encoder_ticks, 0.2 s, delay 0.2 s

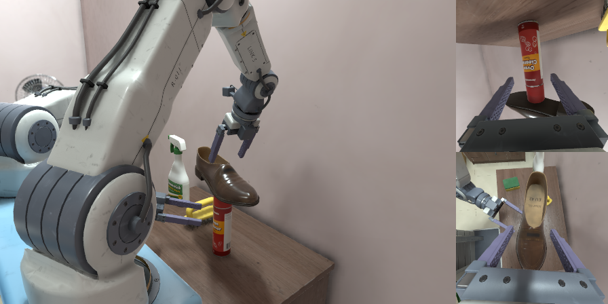R joints -22 34 95 40 41 95, 731 109 1101, 9 49 -87, 98 -19 0, 80. L joints 32 79 124 113 87 157, 680 175 913, 78 -59 -20, 60 80 2, 80. Torso joints 813. Camera 186 -497 1377, 64 71 -31, 75 -66 3
1796,2433,3129,2502,2515,3127,80,2417,2942,3462,3337,3041,3837,80,813

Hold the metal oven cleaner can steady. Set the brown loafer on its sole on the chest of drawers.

1797,2433,3129,2503,2515,3127,80,2385,2964,3448,3383,3079,3854,80,813
